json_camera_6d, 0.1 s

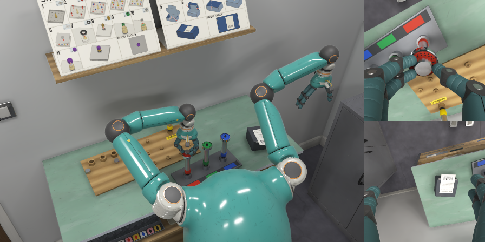R 576 -86 1541, 1 74 67, -96 18 -19, 126, tips 0 -75 146, 12 74 147, -12 74 147. L 23 134 1616, 1 73 69, -100 -2 3, 22, tips 0 20 146, 12 -19 147, -12 -19 147. Base. Camera 1376, -1 -74 -67
{"right": {"position": [0.576, -0.086, 1.541], "rotation": [0.262, 0.645, -0.718, -0.965, 0.183, -0.188], "gripper": 0.126, "thumb": [0.000, -0.075, 0.146], "index": [0.012, 0.074, 0.147], "middle": [-0.012, 0.074, 0.147]}, "left": {"position": [0.023, 0.134, 1.616], "rotation": [-0.034, 0.686, -0.727, -0.999, -0.018, 0.030], "gripper": 0.022, "thumb": [0.000, 0.020, 0.146], "index": [0.012, -0.019, 0.147], "middle": [-0.012, -0.019, 0.147]}, "base": [0.000, 0.000, 0.000]}

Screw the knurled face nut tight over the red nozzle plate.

{"right": {"position": [0.576, -0.086, 1.541], "rotation": [0.262, 0.645, -0.718, -0.965, 0.183, -0.188], "gripper": 0.126, "thumb": [0.000, -0.075, 0.146], "index": [0.012, 0.074, 0.147], "middle": [-0.012, 0.074, 0.147]}, "left": {"position": [0.023, 0.134, 1.617], "rotation": [-0.341, 0.645, -0.684, -0.940, -0.229, 0.253], "gripper": 0.004, "thumb": [0.000, 0.015, 0.146], "index": [0.012, -0.013, 0.147], "middle": [-0.012, -0.013, 0.147]}, "base": [0.000, 0.000, 0.000]}
